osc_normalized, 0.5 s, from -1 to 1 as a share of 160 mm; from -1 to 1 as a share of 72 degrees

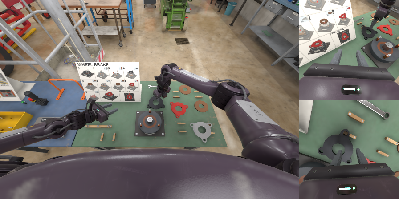R 559 -82 51, 11 0 -99, 49 -87 6, 45. L 430 229 137, 64 -50 -59, -62 -79 0, 46. Base. Head 0 57. Camera 125 2 707, 54 0 -84, 0 -100 0

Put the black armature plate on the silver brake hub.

[0.018, -0.003, -0.173, 0.007, -0.007, -0.007, 0.18, 0.000, 0.000, 0.000, 0.000, 0.000, 0.000, 0.16, 0.000, 0.000, 0.000, 0.000, 0.000]
